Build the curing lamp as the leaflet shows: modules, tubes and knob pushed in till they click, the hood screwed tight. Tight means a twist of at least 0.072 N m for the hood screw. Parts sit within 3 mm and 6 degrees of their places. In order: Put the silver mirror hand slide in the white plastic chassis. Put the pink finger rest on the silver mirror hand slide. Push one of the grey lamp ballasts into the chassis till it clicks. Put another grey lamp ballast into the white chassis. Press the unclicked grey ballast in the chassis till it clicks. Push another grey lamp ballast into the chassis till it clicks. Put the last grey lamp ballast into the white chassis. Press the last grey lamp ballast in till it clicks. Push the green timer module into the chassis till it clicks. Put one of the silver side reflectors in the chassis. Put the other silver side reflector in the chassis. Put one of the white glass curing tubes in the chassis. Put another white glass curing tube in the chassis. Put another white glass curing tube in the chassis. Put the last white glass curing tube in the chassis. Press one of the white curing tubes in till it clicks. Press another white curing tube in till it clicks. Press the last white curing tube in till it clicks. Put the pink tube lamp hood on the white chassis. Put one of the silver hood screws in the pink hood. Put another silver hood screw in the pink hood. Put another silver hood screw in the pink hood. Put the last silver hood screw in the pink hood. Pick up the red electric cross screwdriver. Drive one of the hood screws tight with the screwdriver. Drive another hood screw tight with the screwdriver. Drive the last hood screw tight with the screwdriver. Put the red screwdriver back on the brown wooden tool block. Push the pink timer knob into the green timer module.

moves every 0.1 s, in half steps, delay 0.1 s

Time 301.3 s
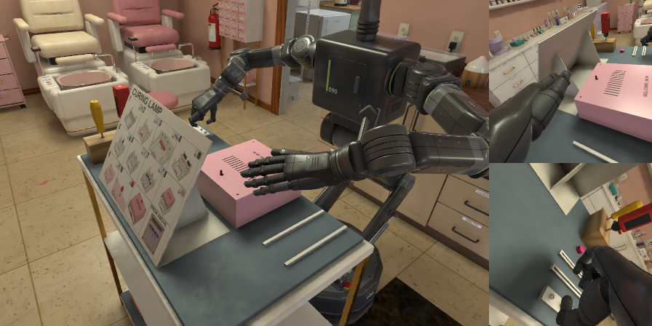C532 R464631526477596519423494436017t517526607i517574608m506544574r490541566l478539560e501592611 L530603386487588545595525479030t555396574i527356597m504346602r483358601l460378585e625582390

R504500502i501495500 L520530456499542532500
R504500504502500500500t500502500i501494500 L514518471498528522500
R504498504502502500500t499495499i500497499 L507506491
R504498504t499496499i500499499
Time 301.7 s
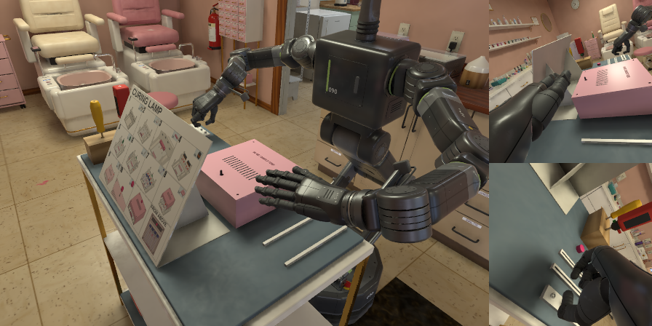C532 R465632526477595520423494437008t518531607i518564608m506544574r490541566l478539560e501593611 L533609378481585549580543457030t555396574i527356597m504346602r483358601l460378585e617586392

R504498504t500502500i500499500
R504500504t500503500 L502498500500500500500
R504500502500502500500i500499500
R502500502t501503498i501496498m500500499r500500499l501501499
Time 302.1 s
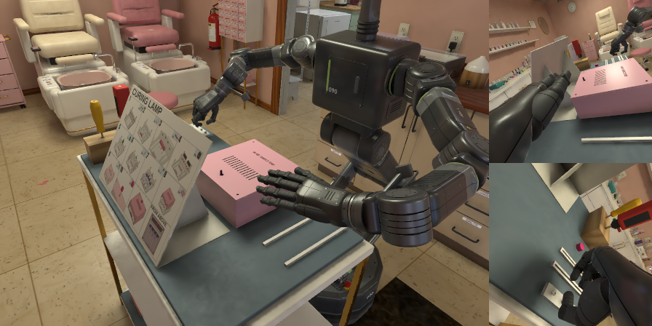C532 R465632527477595520422494438008t517530607i518563608m506544574r490541566l478539560e501592612 L533608378481585549580542457030t555396574i527356597m504346602r483358601l460378585e617585392

R504500504t501500500i500499500m500500501r500499500l501501500
R504500504502502500500t500501500i500498500m500500501
R504498504i500501501
R504500504i500501500
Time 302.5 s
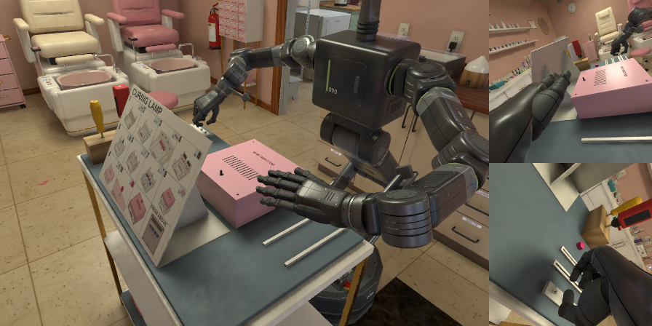C532 R466632527477595521421495439006t518531606i518561608m506543575r490540566l479539559e501592612 L533609378481585549580542457030t555396574i527356597m504346602r483358601l460378585e617585392

Rr500501500
R504514502
R502530502
R502536502
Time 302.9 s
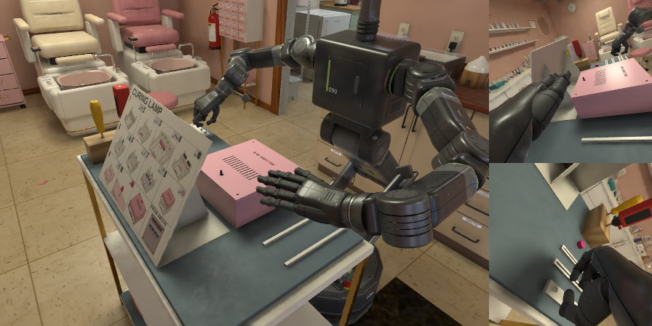C532 R466634528477595521421495439006t517532606i518562608m506543575r490540566l479540559e501593612 L533609378481585549580542457030t555396574i527356597m504346602r483358601l460378585e617585392

R502530500
R502518500
hold
hold
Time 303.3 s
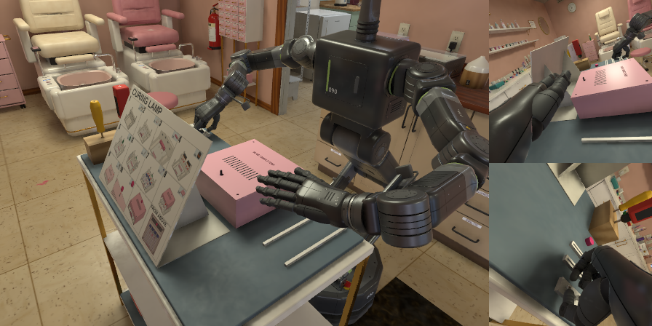C532 R466640528477595521421495439006t517532606i518562608m506543575r490540566l479540559e502595612 L533609378481585549580542457030t555396574i527356597m504346602r483357601l460378585e617585392

hold
hold
hold
R500498504
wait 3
